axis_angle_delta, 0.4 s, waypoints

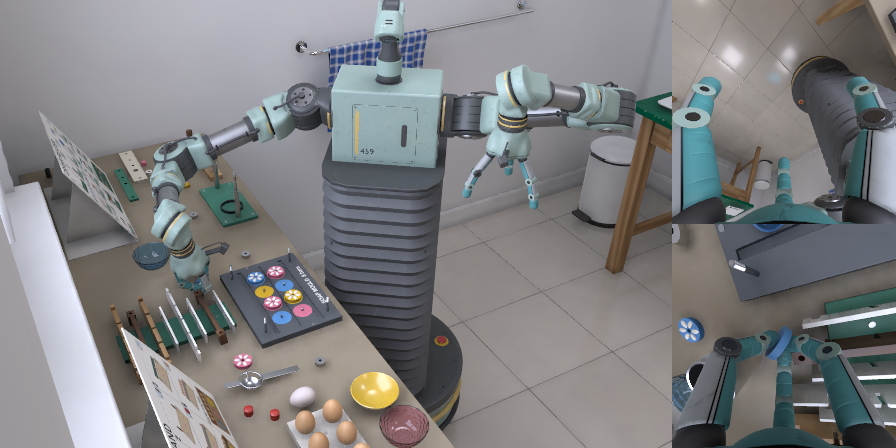R 416 -417 36, -27 11 -96, 95 -13 -28, 3, tips 0 -16 146, 4 5 144, -6 4 143. L 359 288 354, 0 0 -100, 34 -94 0, 142, tips 0 82 147, 71 -41 147, -71 -41 147. Base. Camera 1772 152 1200, -81 -14 -56, -16 99 -1

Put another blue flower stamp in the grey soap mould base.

right position: -1.7 0.1 6.9; rotation: -0.02 -0.31 0.95 11.4; gripper: 0.0; thumb: 0.0 1.3 -0.6; index: -0.9 -1.2 -0.8; middle: 0.9 -0.6 -0.6
left position: 0.0 -0.1 0.0; rotation: -0.17 -0.30 -0.94 0.3
base: 0.0 0.0 0.0
